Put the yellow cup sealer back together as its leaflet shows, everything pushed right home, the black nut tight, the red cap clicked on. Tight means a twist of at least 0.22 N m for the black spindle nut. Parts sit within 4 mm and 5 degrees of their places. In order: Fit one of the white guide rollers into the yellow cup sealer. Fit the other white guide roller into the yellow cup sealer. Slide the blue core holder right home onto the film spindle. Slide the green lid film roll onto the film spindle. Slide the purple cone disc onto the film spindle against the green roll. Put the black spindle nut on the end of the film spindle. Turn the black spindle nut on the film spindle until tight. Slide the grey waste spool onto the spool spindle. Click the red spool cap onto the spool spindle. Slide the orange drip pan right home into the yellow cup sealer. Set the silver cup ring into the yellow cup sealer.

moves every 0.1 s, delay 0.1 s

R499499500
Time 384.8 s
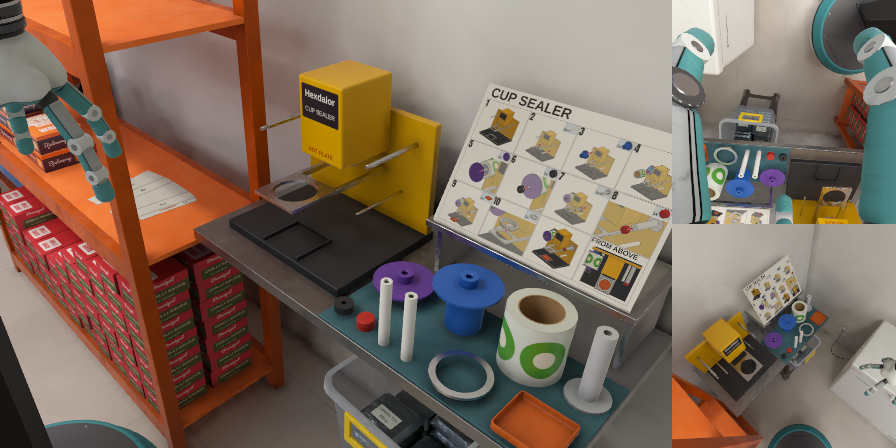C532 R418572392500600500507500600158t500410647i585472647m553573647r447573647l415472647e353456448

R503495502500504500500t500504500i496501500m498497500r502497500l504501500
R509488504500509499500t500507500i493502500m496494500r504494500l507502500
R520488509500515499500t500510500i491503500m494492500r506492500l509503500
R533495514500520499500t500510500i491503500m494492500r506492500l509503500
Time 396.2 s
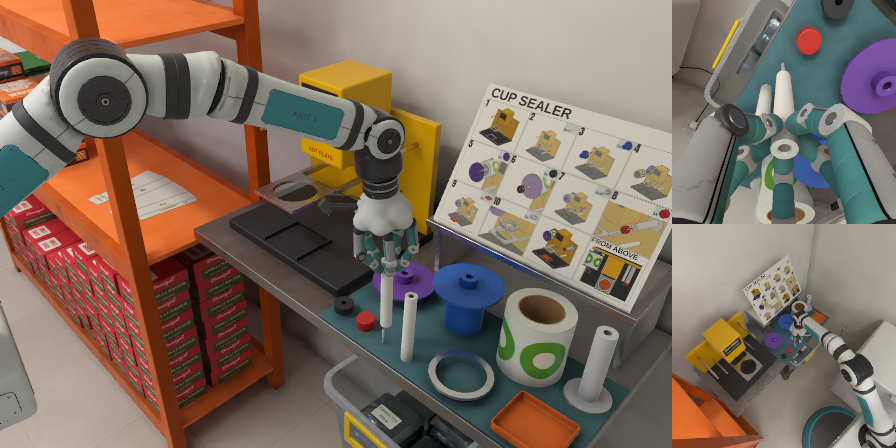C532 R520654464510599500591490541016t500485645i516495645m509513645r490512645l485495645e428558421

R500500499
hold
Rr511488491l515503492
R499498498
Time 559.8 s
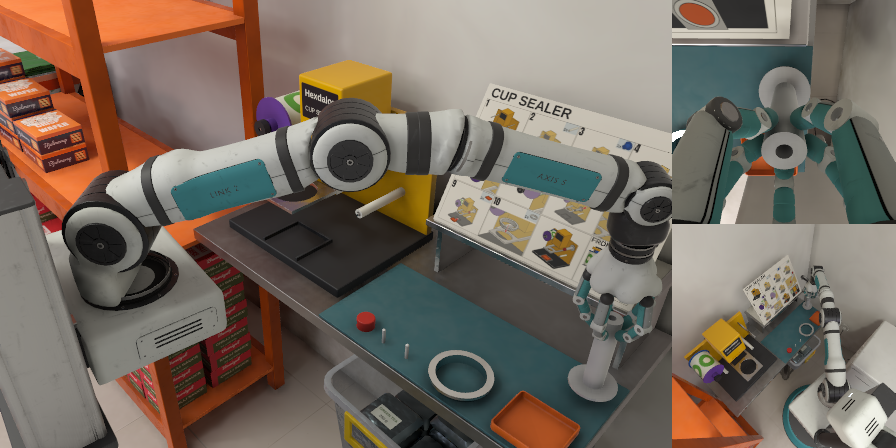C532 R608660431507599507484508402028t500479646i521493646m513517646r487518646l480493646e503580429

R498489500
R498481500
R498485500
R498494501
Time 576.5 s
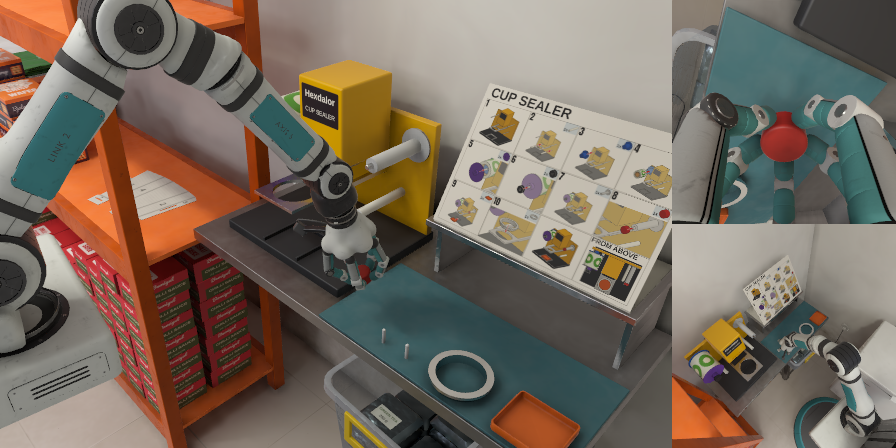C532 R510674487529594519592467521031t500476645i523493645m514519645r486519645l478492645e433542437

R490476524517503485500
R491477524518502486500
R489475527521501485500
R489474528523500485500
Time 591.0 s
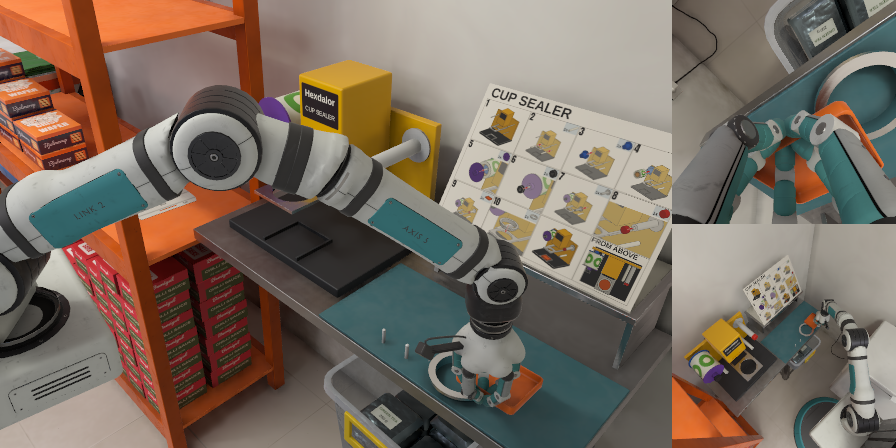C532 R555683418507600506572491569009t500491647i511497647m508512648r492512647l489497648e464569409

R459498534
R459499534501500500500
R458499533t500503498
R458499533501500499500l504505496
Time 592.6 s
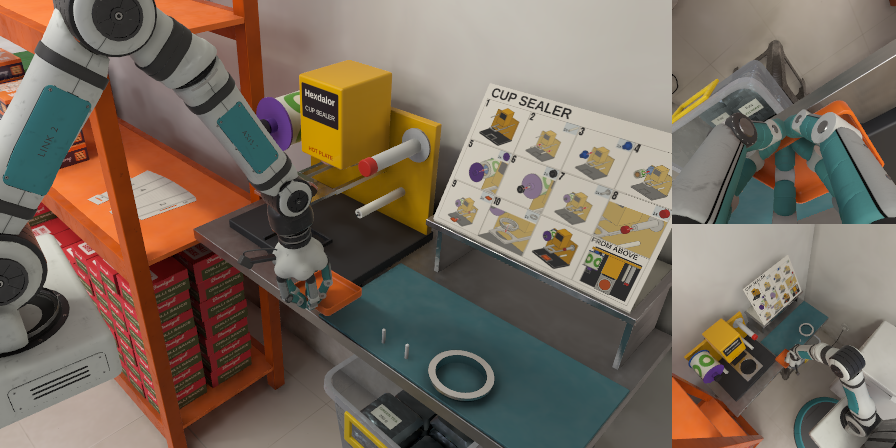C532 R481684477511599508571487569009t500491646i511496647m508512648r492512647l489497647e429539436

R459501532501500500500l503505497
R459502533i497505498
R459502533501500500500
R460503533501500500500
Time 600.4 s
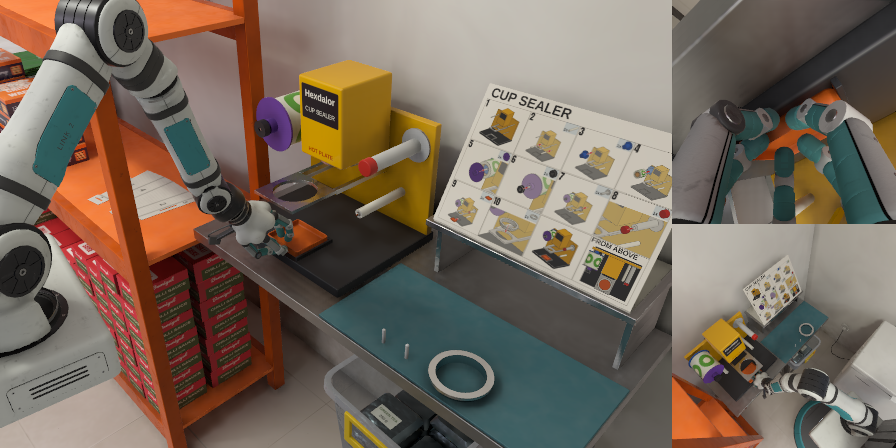C532 R464691536546577544555436554025t500480647i518492647m511517647r488517647l481491647e415552466

R492493491i502505501l500506500
R485488482500499499500t500497500i505503500m502502500r498502500l496503500
R480484474498499497500t500494500i506498500m504505500r496505500l494497500
R488483468494499494500t500491500i508495500m506507500r494507500l491495500
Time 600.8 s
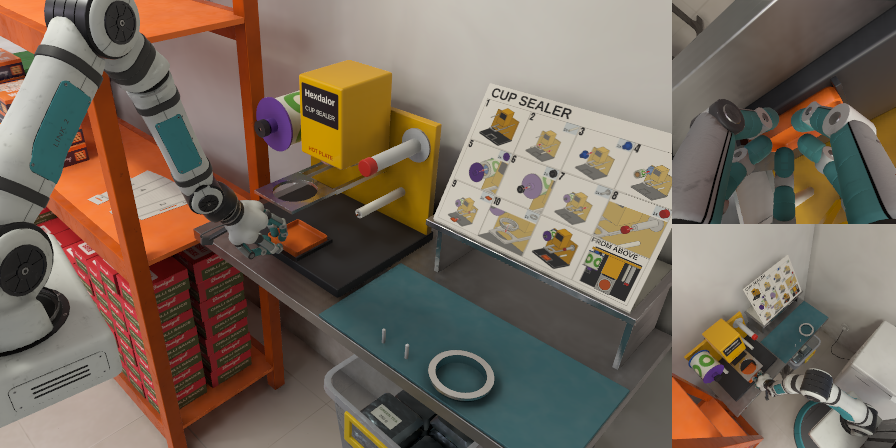C532 R460688531547576545554435554027t500478647i521496647m512517647r488517647l480496647e413549464

R507486462489500490500t500490500i510494500m507509500r493509500l490494500
R525489459485501488500t500489500i511495500m507509500r493510500l489495500
R534492460483503488500t500489500i511496500m507510500r493510500l488495500
R538494463482505490500t500489500i511496500m507510500r493510500l488496500
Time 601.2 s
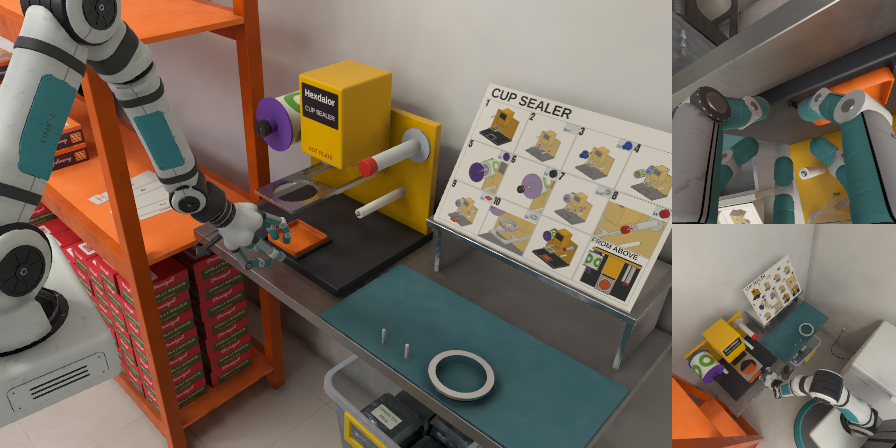C532 R465682515558575531544439566052t500466647i532490647m520527646r480527646l468490647e410542457

R540494465482506492500t500489500i511496500m507510500r493510500l488496500
R540495465481507494500t500489500i512496500m507510500r493510500l489496500
R541495465480508497500t500489500i512496500m507510500r493509500l489496500
R542496466481509500500t500489500i512496500m507509500r493509500l489496500
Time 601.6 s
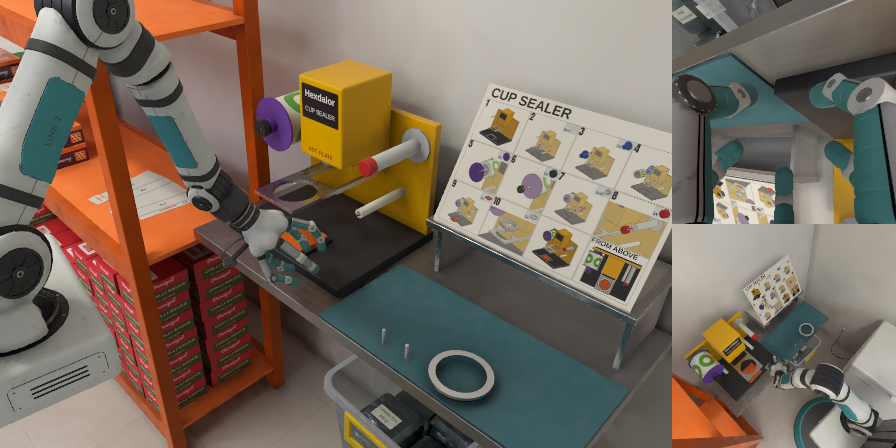C532 R483680499568573505544454577080t500452647i545485647m528539647r472539647l454485647e415543455

R542496467483509503500t500489500i511496500m507509500r493510500l489497500
R542496467484510506500t500488500i511496500m507510500r493510500l489497500
R543496467486511509500t500488500i511496500m507510500r493510500l489497500
R543497466489510511500t500489500i511497500m507510500r493509500l488496500
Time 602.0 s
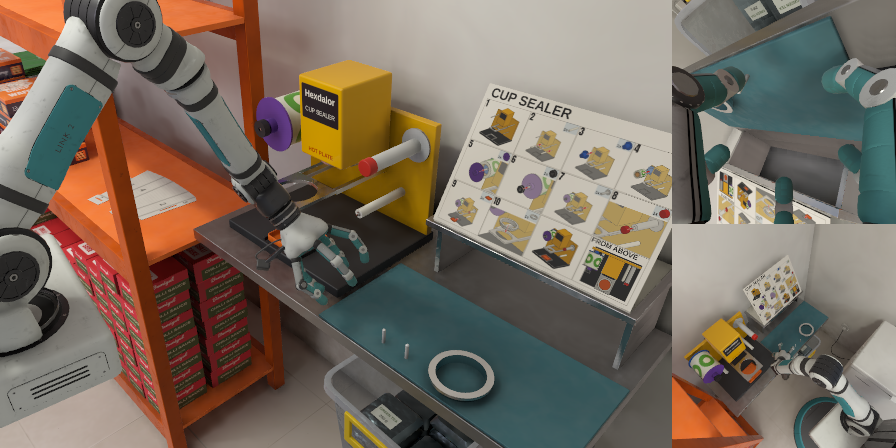C532 R502678484561575477557477579108t500437647i559481647m536550647r464550647l442481647e424546454

R543497466493510513500t500491500i510497500m506508500r494508500l490496500
R543497466497509515500
R543497465500508516500
R543498465504507516500
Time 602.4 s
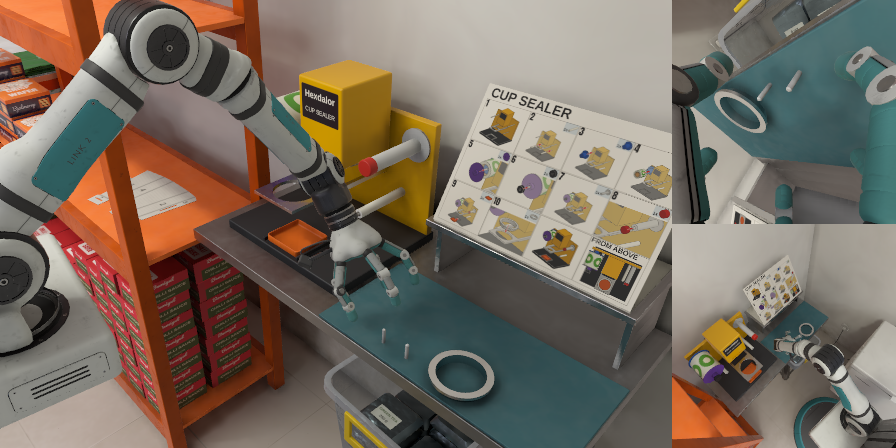C532 R520678469540584462571498571130t500427647i570477647m543559647r457559647l431477647e437552449

R542500465507505516500
R542502464510503515500
R542503463513502513500
R540507464516500511500
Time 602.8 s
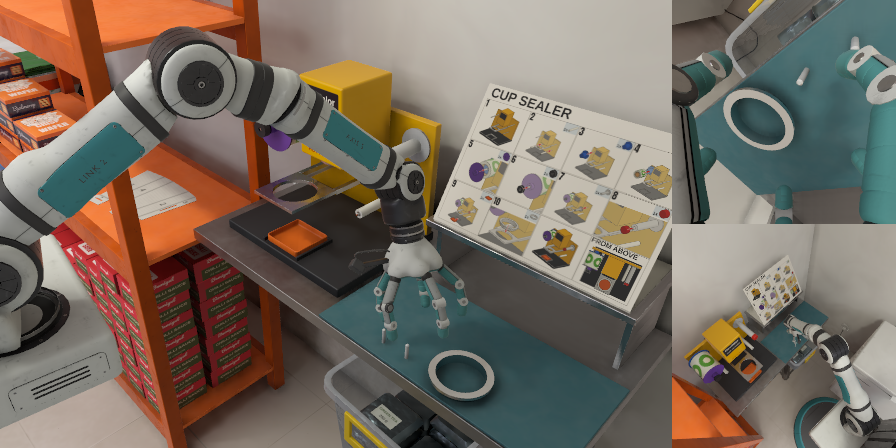C532 R539679454515594471575508565131t500427647i570477647m543559647r457559647l430477647e451560439

R536512466517498509500
R529516471516497507500
R519519481513497505500
R509516491508497503500
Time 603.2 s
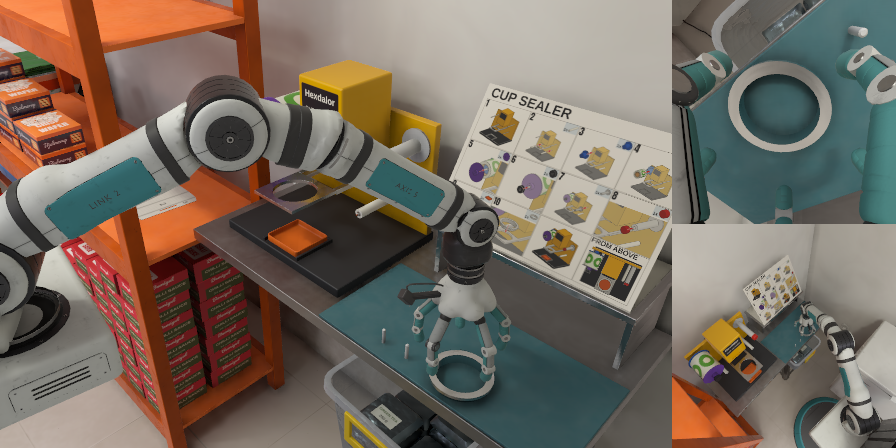C532 R553685441502600495573502569131t500427647i570477647m543559647r457559647l430477647e463572426

R502507497
hold
R499498500501500499500
R499499500
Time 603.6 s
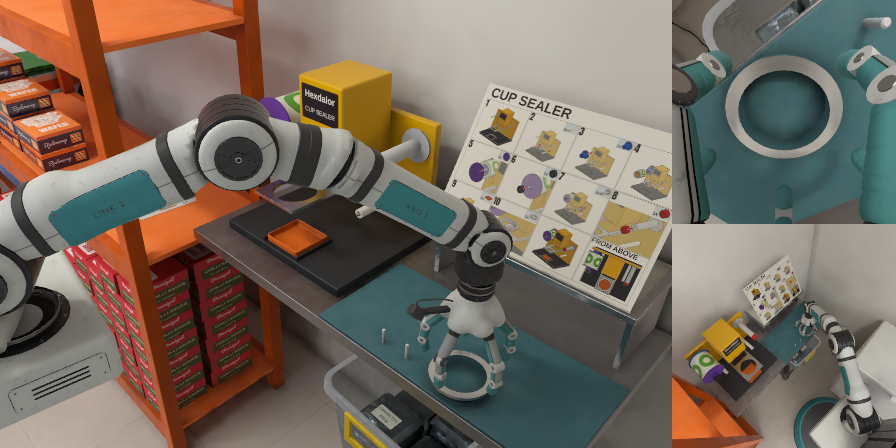C532 R555688440500600500571500570131t500427647i570477647m543559647r457559647l430477647e466577423

hold
R498504500
R497514500
R497519500
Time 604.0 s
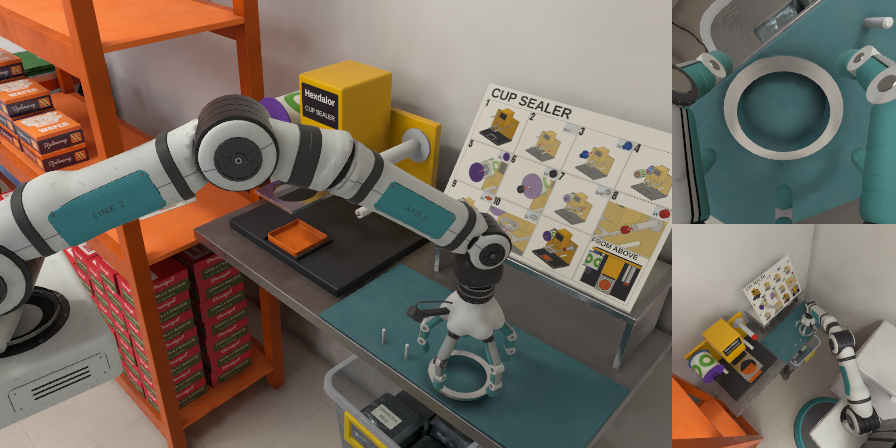C532 R554690440500600500571499570131t500427647i570477647m543559647r457559647l430477647e467577422

R498516500
R498510499
hold
hold
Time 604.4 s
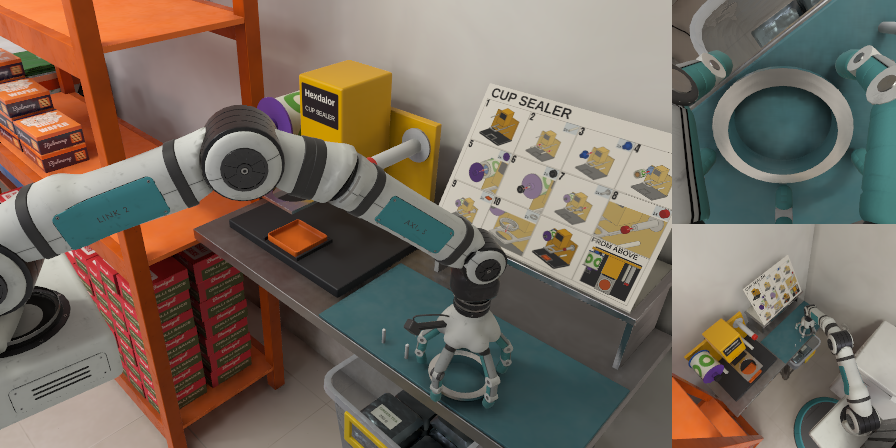C532 R554696440500600500571500570131t500427647i570477647m543559647r457559647l430477647e468580423

Rt500502500m500499500r501499500l500501500
Rt500505500i497501500m498497500r503497500l504502500
Rt500508500i494502500m496494500r505494500l507503500
Rt500510500i491503500m494492500r506492500l510503500
Ri491503500m493491500r506491500l510503500
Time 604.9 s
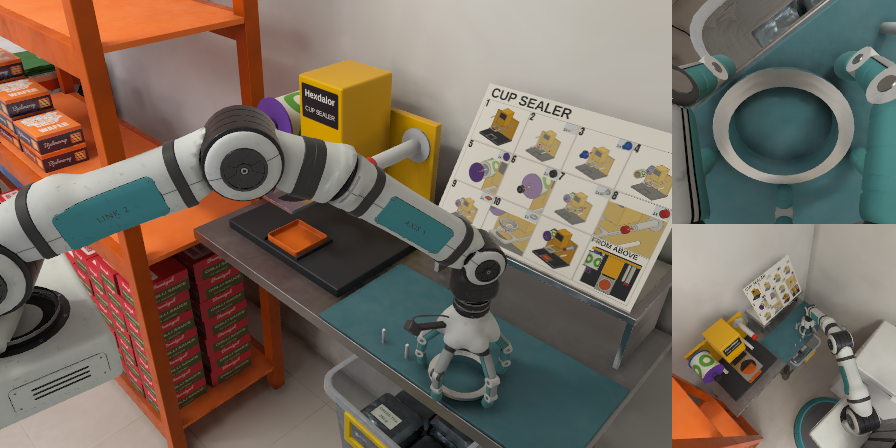C532 R554696440500600500571500570123t500431647i568478647m541557647r459557647l433478647e468580423

Rt500499500i491503500m497496500r502496500l504501500
Rt500496500i498501500m498497500r502497500l503501500
R499499500t500508500i485505499m489485499r511485499l517506499
Rt500519498i471510495m481474495r520473495l531511495
Rt500524497i464512493m477469492r523469492l537513492
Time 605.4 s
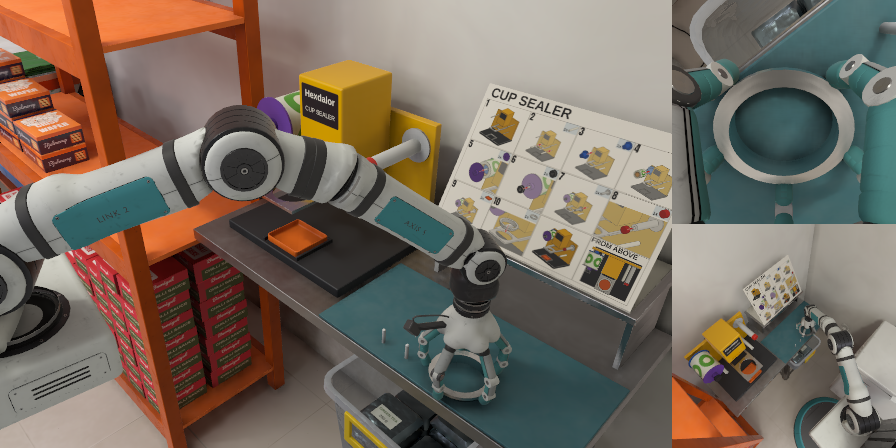C532 R554696440500600500571500570112t500434647i561480647m537551647r463551647l440480647e468581423

Rt500522497
hold
R499498500
R499492500
R499485500
R499481499
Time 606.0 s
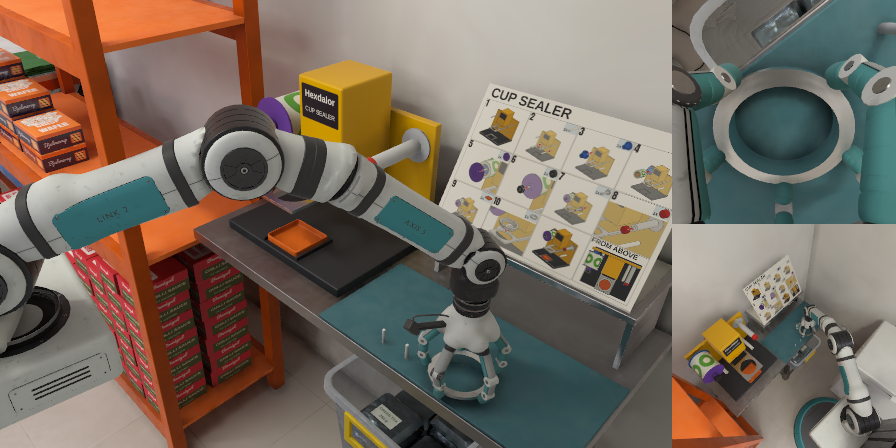C532 R554696440500600500571500570109t500436647i560480647m537550647r464550647l441480647e468580423

R499482499
R499488500
hold
hold
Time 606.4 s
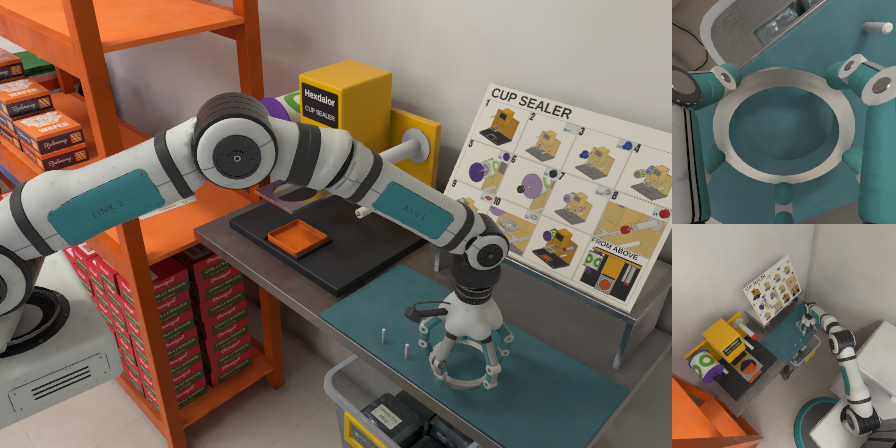C532 R554689440501600500571499570109t500436647i560480647m537550647r464550647l441480647e466576422

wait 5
Ri465513493r522471492l535514492
hold
hold
R494489503500502500500
R489479508500504500500
R481473515499505501500
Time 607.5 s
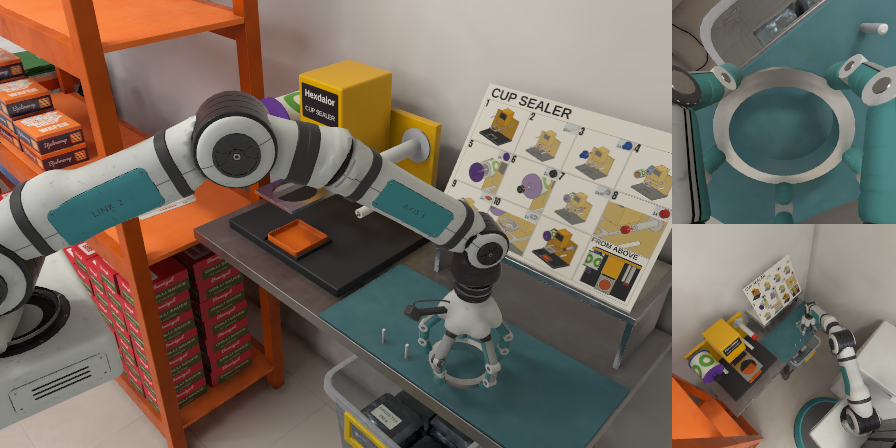C532 R553688441500600500572500569109t500437647i560480647m537550647r464550647l441480647e465574423

R474472522499504502500
R470473528499504502500
R467476531499504502500
R466478532499503502500
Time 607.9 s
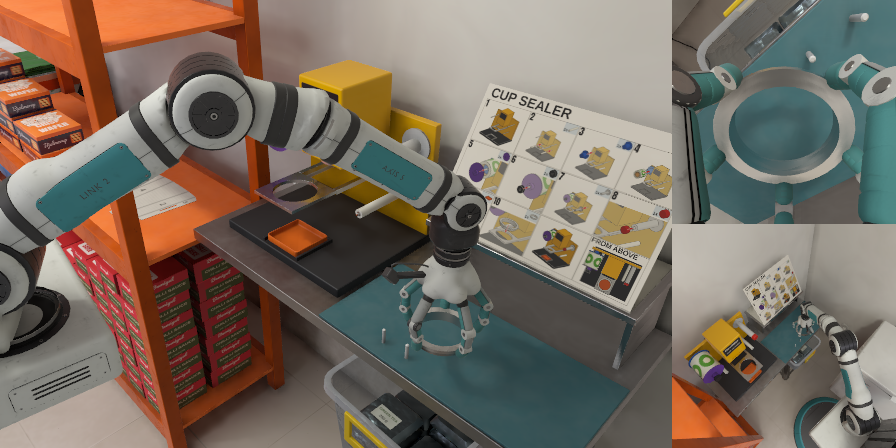C532 R543676450499600499577502564109t500437647i560480647m537550647r464550647l441480647e458563427

R467479533500502502500
R467481534500501502500
R467482535499501502500
R467483535
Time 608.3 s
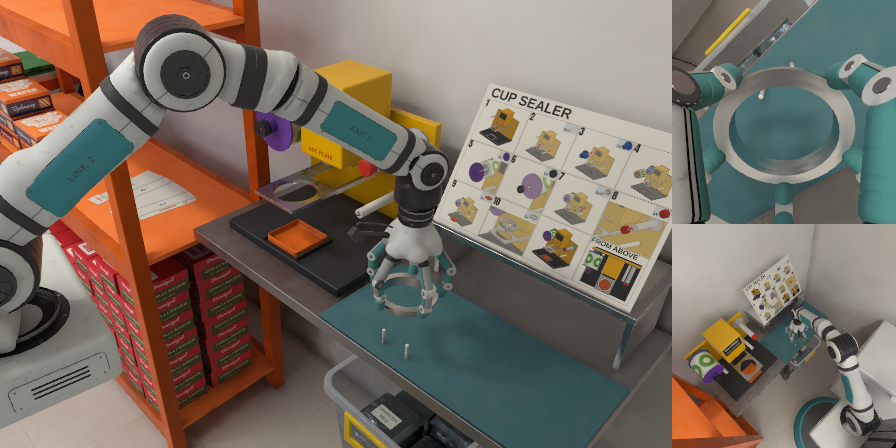C532 R528667465497600498579504561109t500437647i560480647m537550647r464550647l441480647e449553432

R467484535
R468485536500499501500
R469485537
R469486538500499500500
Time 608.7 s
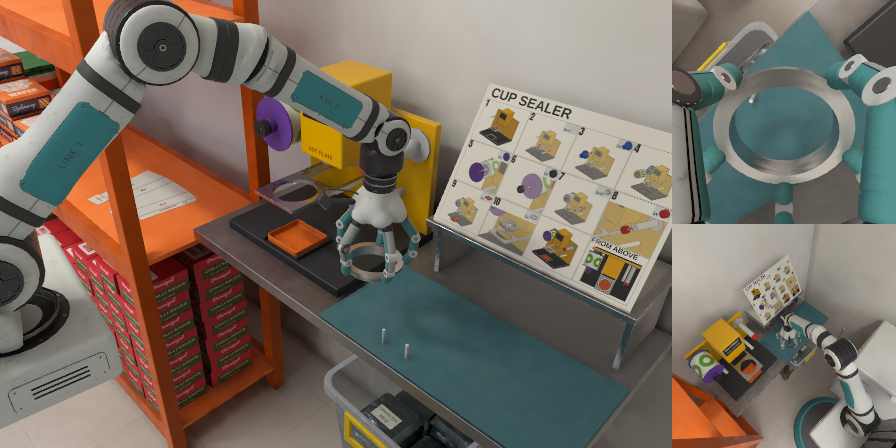C532 R514661481496600497579505561109t500437647i560480647m537550647r464550647l441480647e440548438

R470487538500498499500
R470488538500497500500
R471488539500498500500t500521498i465514493m477471492l534515492
R472489540501498499500
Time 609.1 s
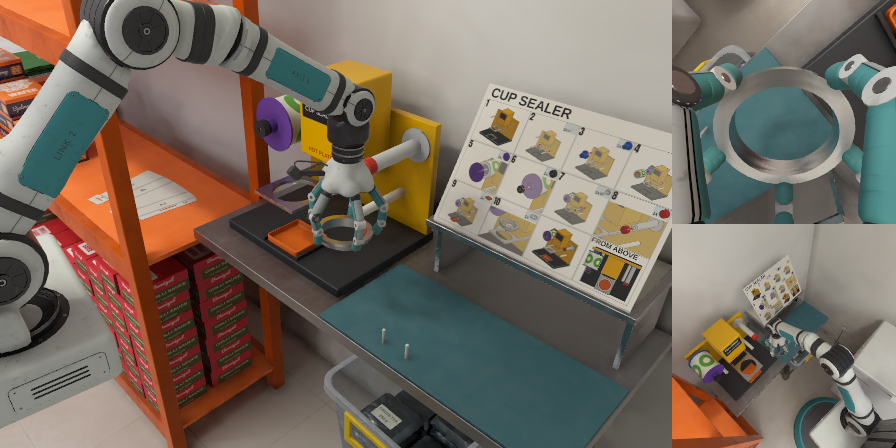C532 R500655498496600496577505563109t500437647i560480647m537550647r464550647l441480647e432545444

R473490540502497499500
R473491540502497499500
R474492541502497499500
R475494543502497499500
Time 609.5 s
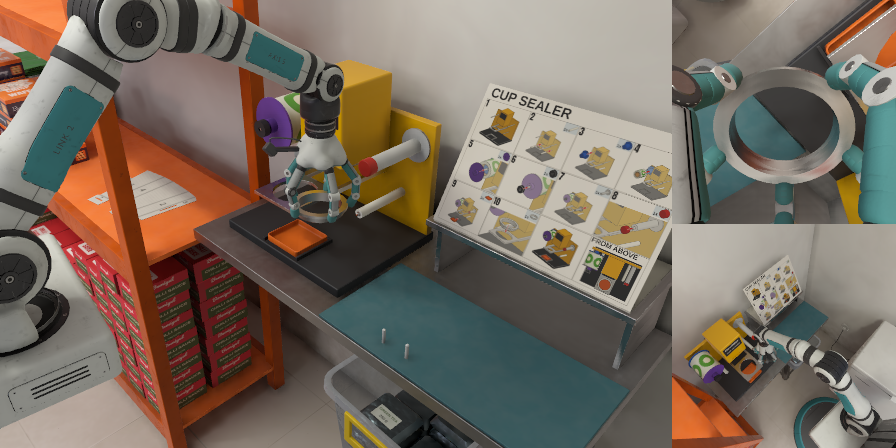C532 R488651517498600497575503566109t500437647i560480647m537550647r464550647l441480647e426545450

R477495543502497498500
R480499542502498498500
R483502539502498499500
R488508528
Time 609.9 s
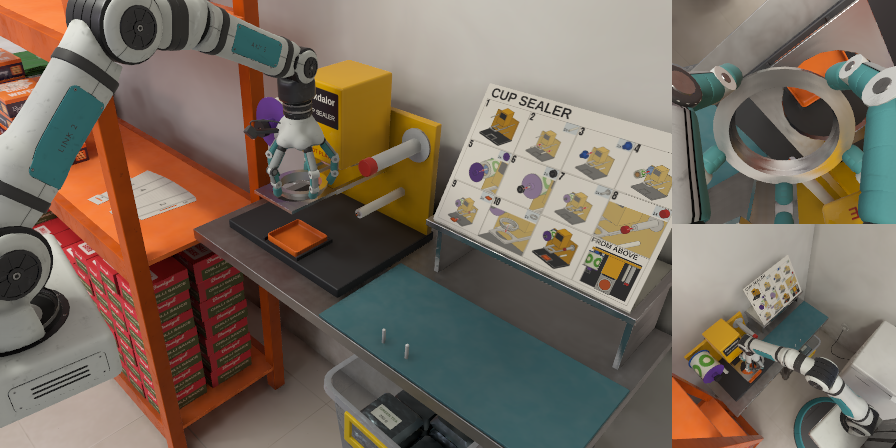C532 R478650536501600499572500569109t500437647i560480647m537550647r464550647l441480647e423549459

R493511517
R497507507
R499501501
hold
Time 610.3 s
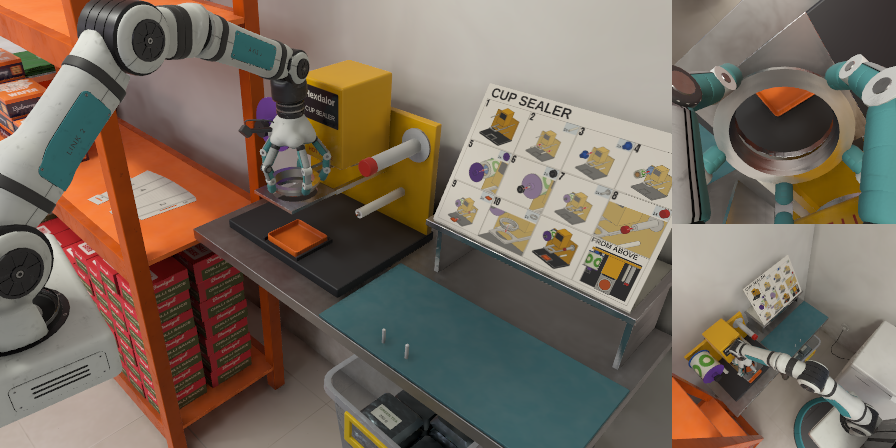C532 R474654546501600500571499570109t500437647i560480647m537550647r464550647l441480647e423555465

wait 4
R500498498
hold
hold
R500499498
R500500498
R500504499500500501500
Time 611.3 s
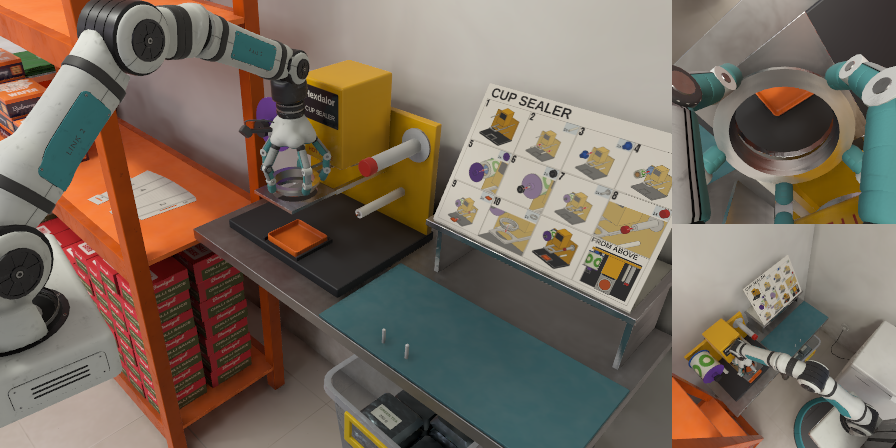C532 R474654546501600500571499570109t500437647i560480647m537550647r464550647l441480647e423555464

R501509499
R501510499
R500508498
R499504498
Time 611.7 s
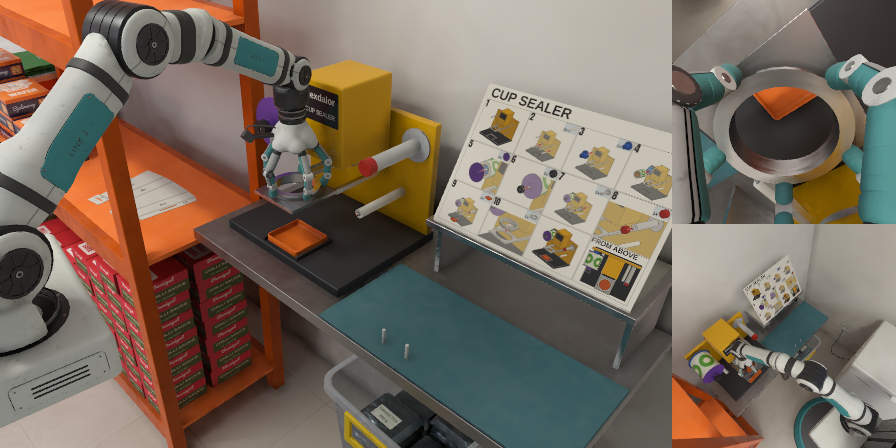C532 R475658546500600500571500570109t500437647i560480647m537550647r464550647l441480647e424556466

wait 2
R500501499t500511500i482508499m488485498r512485498l518508498
Rt500499500i500500501m500500501r500500501l500500501
Ri501500500m500501500r500501500l499500500
hold
Rt500499500i501500500m500500499r500500499
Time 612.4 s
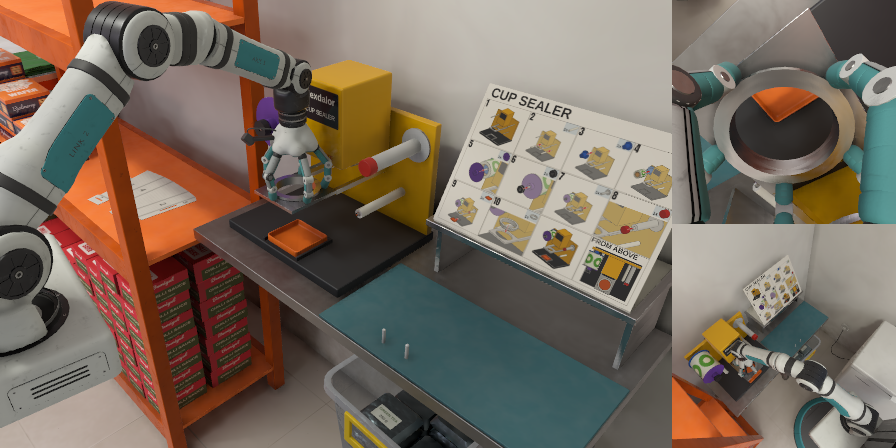C532 R475659546500600500571500570113t500435647i562480647m538552647r463552647l439480647e424557466

Rl499500500
Rt500495500i505499500m503503500r497503500l495499500
Rt500495500i507498500m504505500r496506500l493498500
Rt500497500i508498500m503505500l493498500
Ri507498500m501502500r498502500
